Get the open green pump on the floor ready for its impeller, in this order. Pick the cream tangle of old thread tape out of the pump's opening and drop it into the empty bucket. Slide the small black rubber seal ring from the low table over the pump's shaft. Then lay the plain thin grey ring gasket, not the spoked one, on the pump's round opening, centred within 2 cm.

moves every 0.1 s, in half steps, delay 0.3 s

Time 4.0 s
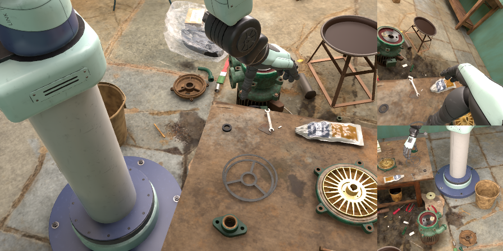C550 R530643400500600500582500557096t515488623i521606624m504606625r487607622l472604602e495498372

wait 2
Ri501500500r500489501l500498501
Ri502500500m501500500r500458494l502476507
Ri502500500m502500500r502437467l506446496
Rm502500500r503449447l507439468
Rr502476456l505461455
Rr501496479l501489465
Rl500501484
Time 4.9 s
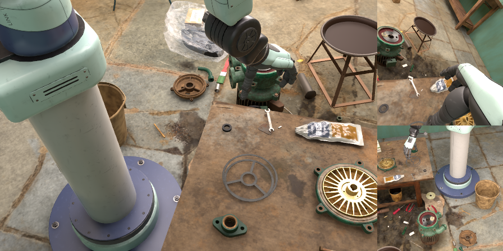C550 R530643400500600500582500557096t515488623i523605624m505606625r488563614l474577609e495498372

Rt500501500i501499500m500499500r500501495
R502502506t500512501i500485501m500488500r500501496l501500497
R501508516500498500500i500485501
R503518537500494500500t500514501i500487500m500488500
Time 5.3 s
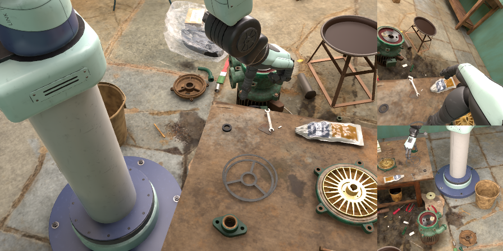C550 R530643400500600500582500557096t515488623i523606624m506606625r490539570l478539563e495498372

R507528559499492498500t500512500i500489500m500488500l500500499
R512538584499488498500t500513500i500488500m500488500
R513546603499486498500t500512500i500495500m500488500
R515552613501484497500t500505500i500495500m500495500
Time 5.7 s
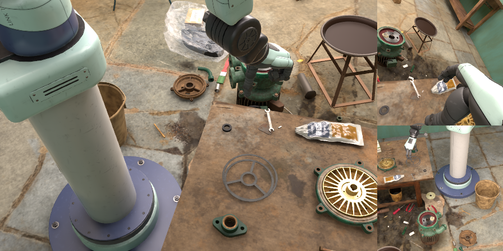C550 R531644403500600500581500558077t515500624i523590625m506594625r490540566l479539560e497499374

R514554619501484497500t500503500m500495500
R515556621501484497500t500502500m500498500
R514554622499484498500t501512498i500494499m500493498r500500498l500500498
R514556622499484498500t500505500i500497500m500497500r500500499l500500499
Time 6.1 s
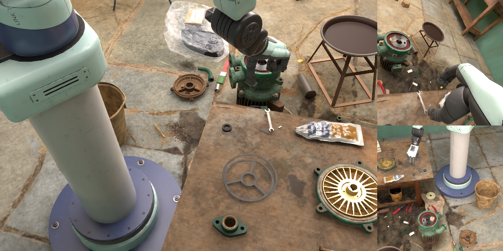C550 R533652419501600499576500565051t515514624i523581625m506581625r490540566l479539560e503507387

R514554619499484498500t500498500i500501500m501500500r500500501l500500501
R514556619501484497500m500503501r500500501l500500501
R514554619501484497500
R514556619501484497500m500501500
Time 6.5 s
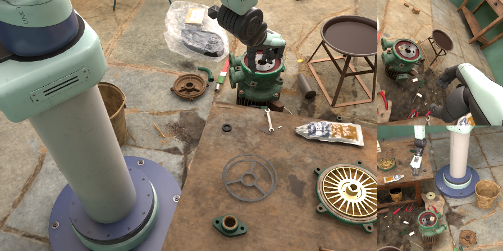C550 R535662441502600499570499572038t516522624i523575625m506575624r490540565l479539558e508517404

R514556619501482497500
R515560616501482497500
R515564613501484497500
R515566613501488497500
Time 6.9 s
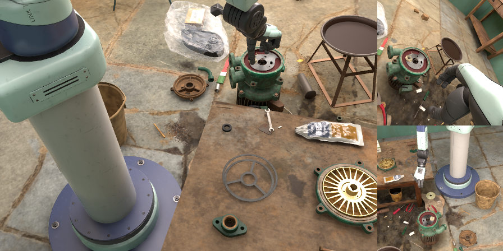C550 R538672462503600499562499578047t515516624i523578625m506578625r490540566l478539560e509529418

R514570612
R513572610
R512576606500500500500
R512574599
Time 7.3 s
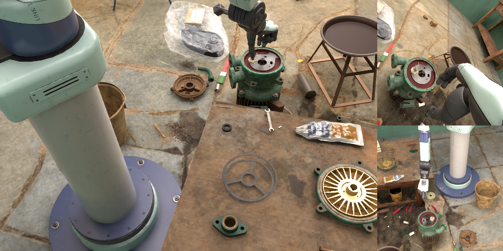C550 R540683483504600499554498584047t515516624i523578625m506578625r490540566l478539560e508543428

R511568587
R509554566
R506538544
R504522527
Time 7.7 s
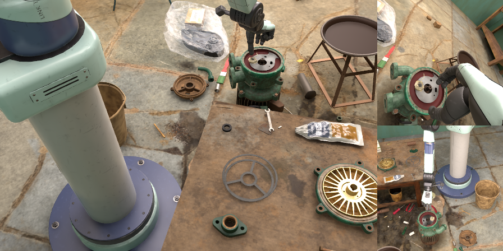C550 R542696502504600499553499585047t515516624i523578625m506578625r490540566l478539560e503562438

R502510510
hold
hold
hold
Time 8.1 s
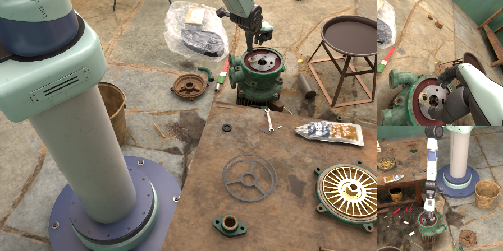C550 R543704512504600499553499585047t515516624i523578625m506578625r490540566l478539560e498575441

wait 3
Re496496508
hold
Re491494518
Re490494521
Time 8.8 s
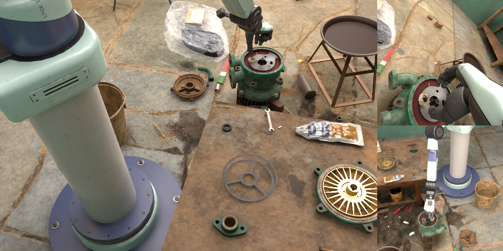C550 R544705512504600499553498585047t515516624i523578625m506578625r490540566l478539560e498576441

Re487492526
Re484492530
Re477492538
R498504501e475498537
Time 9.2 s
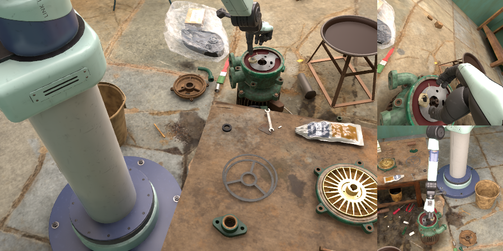C550 R544705512505600500553498585047t515516624i523578625m506578625r490540566l478539560e497575443

R498514501500498500500e480514521
R497530499500496500500e489536498
R497546499500492500500
R496554498500492500500
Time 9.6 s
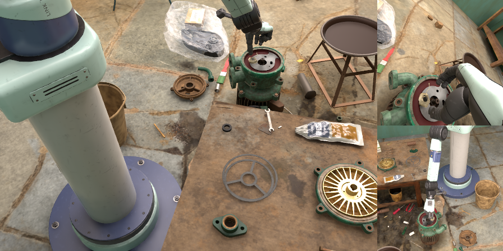C550 R543705512505600500553498585047t515516624i523578625m506578625r490540566l478539560e493574449

R499548498
R499540498
R500532500
R498524501
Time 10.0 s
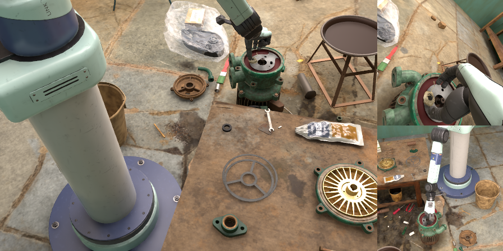C550 R543711512504600500550498587047t515516624i523578625m506578625r490540566l478539560e491582448

R501514502
hold
hold
hold
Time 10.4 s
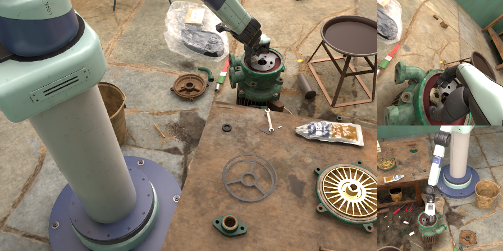C550 R543718512504600500549498587047t515516624i523578625m506578625r490540566l478539560e486590449

Rt500510500i500491500m500491500
Rt500512500i500489500m500488500
Rt500512500i500488500m500488500
Rt500501500i500501500m500502500
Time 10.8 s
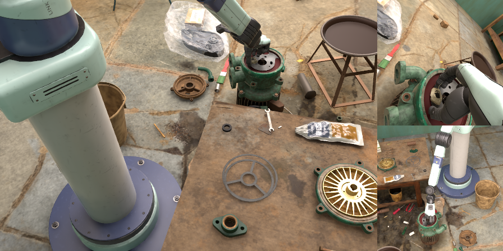C550 R543718512505600500549498587047t515516624i523577625m506578625r490540566l478539560e485592449

Rt499505498i500502499m500503499r500501498l501500498
Rt500510497i500501499m500501498r500500497
R499502498500498500500r500500497l501501497
Rr500500497
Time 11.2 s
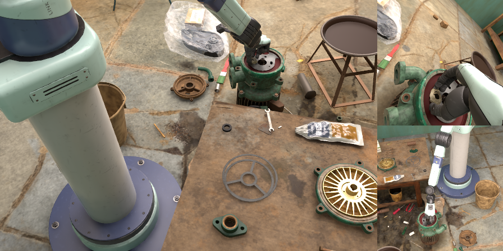C550 R543718512505600500549498587032t516522625i524569625m506569625r490540566l478539559e485592449

Rr500500497l501500498
Rr500500497l500500498
Rr500500497l500500498
hold
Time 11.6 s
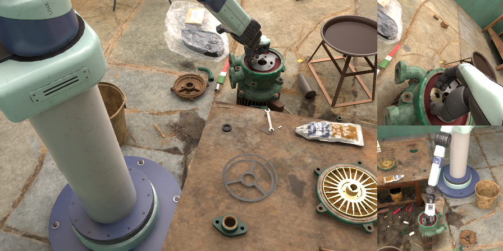C550 R543718512504600500548498587031t517524624i523570624m506569624r490540562l479540556e485592449

R500496500t498507499r500501497l500501498
R501486502
R501470502l500501498
R501448502t500507499i500496500m500496500r499501499l500501498e547432484
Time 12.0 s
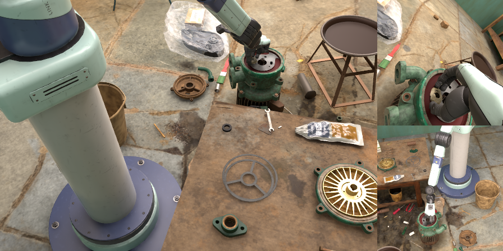C550 R543718512504600500548498587031t517524624i523570624m506569624r490540559l479540554e485592449

R500438500t501504500i499496500
R498442501t501504499m500495499r500501499
R496460501r500502499
Rt501507498m500495499
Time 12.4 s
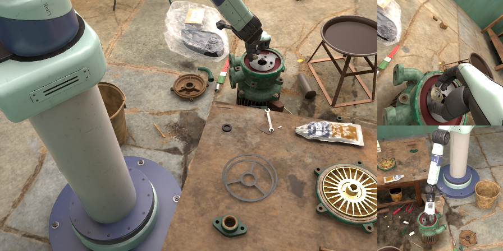C550 R543713512505600500548498587028t516526624i524570625m506570625r490541557l478541551e489586448

Rt501507499
hold
hold
hold
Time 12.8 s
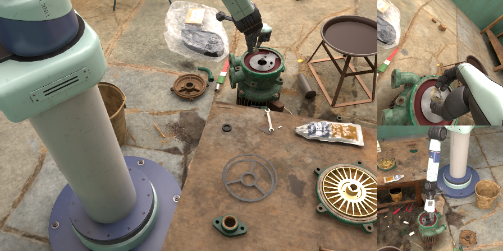C550 R543706512505600500548498588028t517525624i523569625m506569625r490543556l478542551e495576446

R489496498
R476492497
R454486493
R433482488
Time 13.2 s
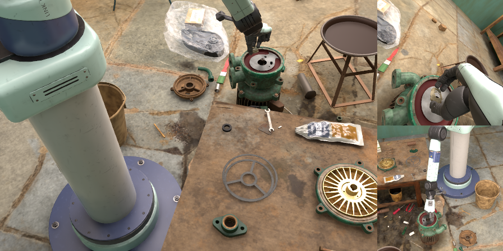C550 R543706512504600500548498588028t517525624i523569625m506569625r490543556l478542551e495576446

R407478482
R392478477
R382482474498494501500t501509498i500496499
R378488475498486501500t501510498i500495499m499495498
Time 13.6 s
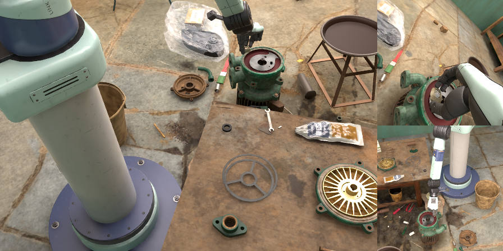C550 R533704510504600500548498588028t517525624i523569625m506569625r490543556l478542551e491569455

R376498476498478501500m499494498
R374506476498474501500t501511497
R374514476499472503500e453500535
R372516477499470503500t500509498m500495499
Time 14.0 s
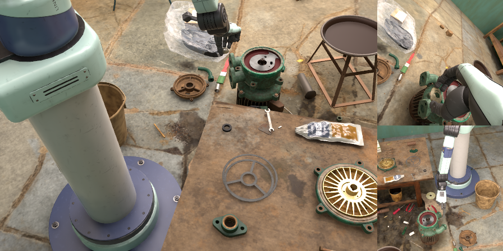C550 R513700506504600500543498590027t517526624i524568625m506568625r490543556l478542551e479558468

R375518477499470503500t500507499i500497499m500496499
R375520477499470503500
R375520477499470503500
R375520477499470503500i499497500
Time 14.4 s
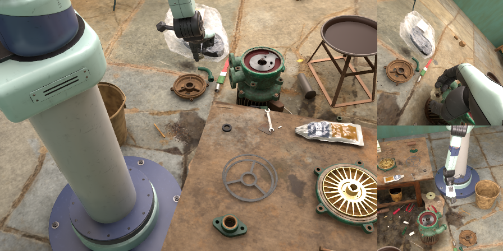C550 R490703501504600500527499596027t517526624i524568625m506568625r490543556l478542551e470557475

R375518477499470503500e441520527
R375520474498470501500
R374520476498470501500
R375520477499470503500
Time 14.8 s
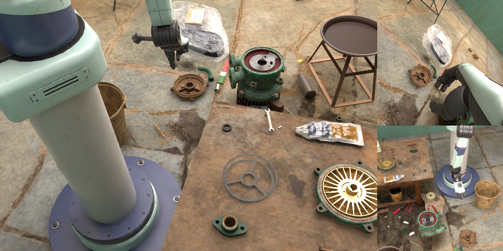C550 R468706497503600501509499600028t517525624i524569625m506568625r490543556l478542551e462560479

R375522477499470503500
R376524476499468503500
R378526478499470503500e425532515
R379532477498472501500
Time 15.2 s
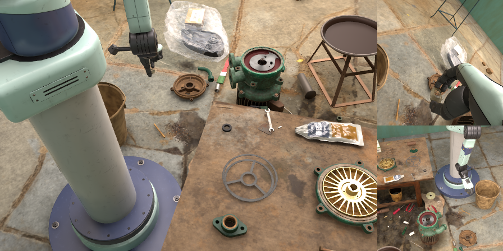C550 R446709492502600500490500600028t517525624i523569625m506568625r490543556l478542551e450564484

R378536478498480501500
R379542477
R382544477
R386548479
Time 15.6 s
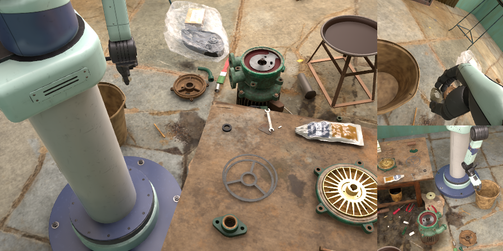C550 R424715488501600500472500596028t517525624i523569625m506568625r490543556l478542551e437570486

R397546481
R414542484
R438530487
R458520492
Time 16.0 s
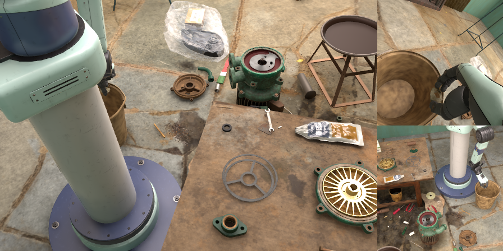C550 R403723484500600500470500595028t517525624i523569625m506568625r490543556l478542551e424579485

R481510496
R492504498
hold
hold
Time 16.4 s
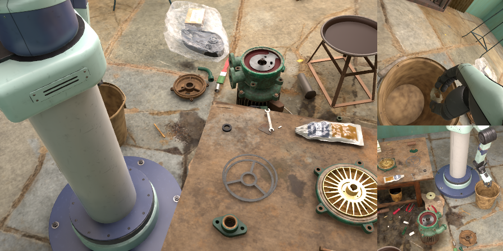C550 R392728482500600500470500595028t517525624i523569625m506568625r490543556l478542551e416585483

hold
R500500500t499506499i499498500
Rt498497501i499508502m500491493r500499501l500500501
Rt499484502i498521502m499480479r500498502
Rt499471500i496530500m500475459r500499503l501499503
Rt499472498i496526497m502483462r500498507l501498506
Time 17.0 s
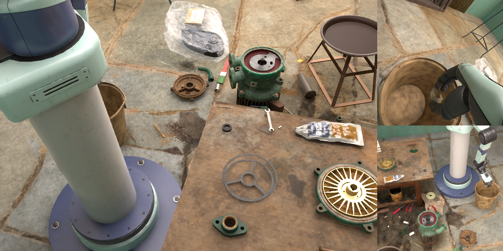C550 R392728482500600500470500595028t517525624i523569626m506568625r490543556l478542551e416586483

Rt499479497i494516496m501495472r500499505l500499504
Rt500489497i496507497m500500488
Rr500500502l500500502
Rt500498499r500500502
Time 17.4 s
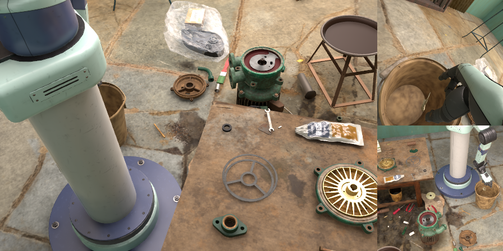C550 R392728482500600500470500595057t516499626i519598626m506543587r490541560l479540554e416586483

Rr500500502
Rr500500502l500500501
Rt500508502i500497500l501499502
R506494501t500518502i500489500
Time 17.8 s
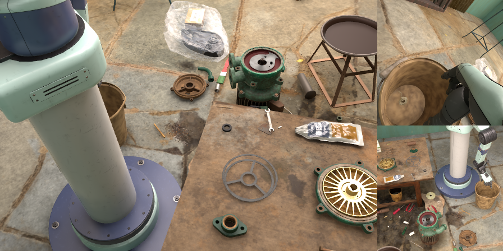C550 R392728482500600500470500595069t515488623i515601625m506543575r490540564l478540558e416586483

R516484501
R535466505t500512500
R552450505t500510499i500492499
R575436509500502500500t499511500i499488500e545436520
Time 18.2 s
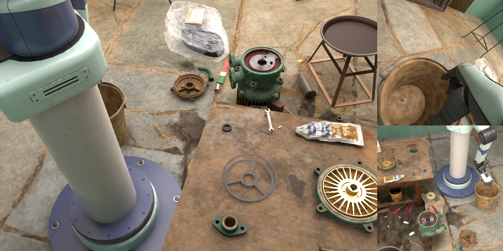C550 R392728482500600500470500595059t515495624i515596627m506543575r490540566l479539560e416586483

R590428511500504500500t499512500i499487500e554428518
R603426512500516500500t500501500i500496500
R610430511500530500500t501504500i501496500m500500498r500500499l500500499
R614438511500540500500t501500500i500496500m500500499r500499500l500501500
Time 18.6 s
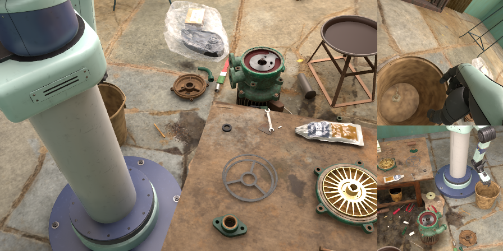C550 R400720483500600500470500595037t515511624i515583625m506543575r490540566l479539560e421578486

R618442513500542500500t500503500i500495500r500499500l500501500
R620446515500542500500t500504500i500496500m500500501r500500501l500500501
R620446515500542500500i500497500r500501500l500499500
R619446510500542500500i500499500e567438485
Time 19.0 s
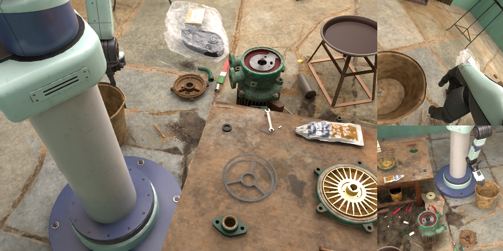C550 R419708485500600500485500599027t515517624i515576625m506543574r490540566l479539559e434566487

R619446507500542500500t500503499i500496499l500500499
R616448500500542500500t500501500i499500500
R614450492499544498500i500501500
R606454478499544498500
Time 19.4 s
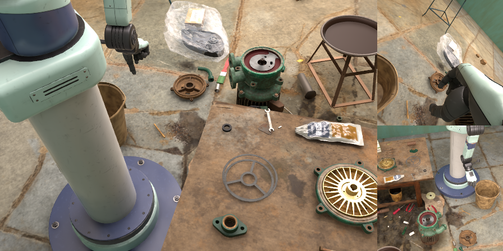C550 R440698488500600500511500599022t516521624i515572625m506543574r490540566l479539560e448555485

R602458468499546498500
R595462454500544500500
R590464447500544500500
R583466433500544500500
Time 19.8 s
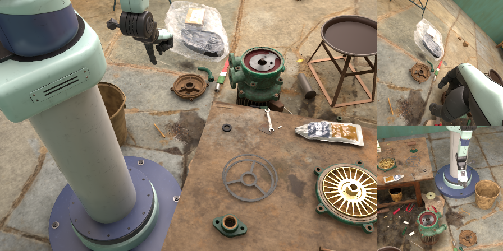C550 R460689487500600500536500593021t516522624i515573625m506543574r490541566l478539559e459545481

R579470424501544497500
R571474409501544497500e545484466
R565478401501544497500e547490463
R559480391500544500500e552496459
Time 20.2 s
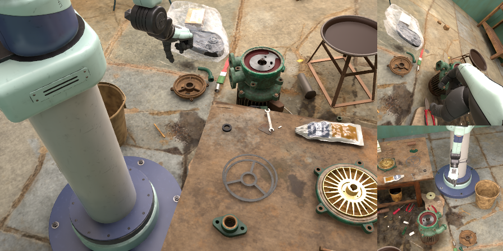C550 R477682478500600500560500580021t516522624i515573625m506543574r490541566l478539559e469538475

R553484383500544500500
R551486380500544500500
R549486378499542498500
R548488377499542498500
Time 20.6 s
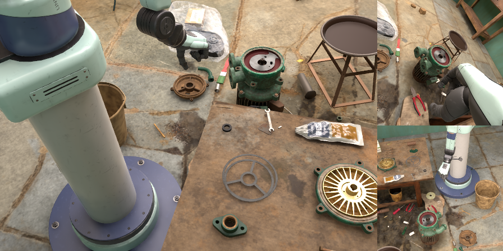C550 R489678461501600500580499560021t516522624i515573625m506543574r490541566l478539559e478536468

R548490379501542497500
R547498378502540499500
R546508383500534500500
R541522394500522500500
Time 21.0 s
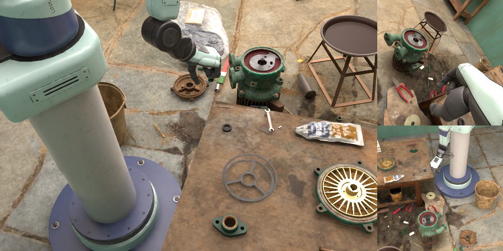C550 R498675440501600500593499537021t516522624i515573625m506543574r490541566l478539559e489536458

R535530410
R525528434e528540459
R516522457
R508514477
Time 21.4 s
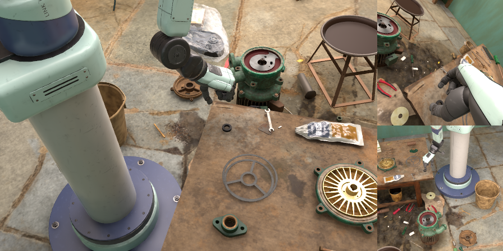C550 R507676419502600500599498517021t516522624i515573625m506543574r490541566l478539559e499539445

hold
hold
hold
R499510503
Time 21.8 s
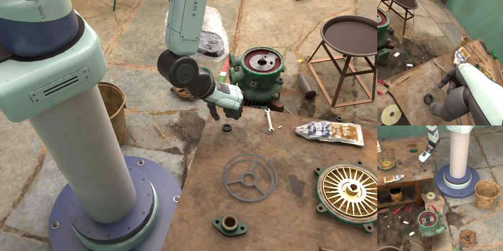C550 R510680409502600501599498516021t516522624i515573625m506543574r490541566l478539559e503545439

R499522503
R500534500
R500540500
R500536500
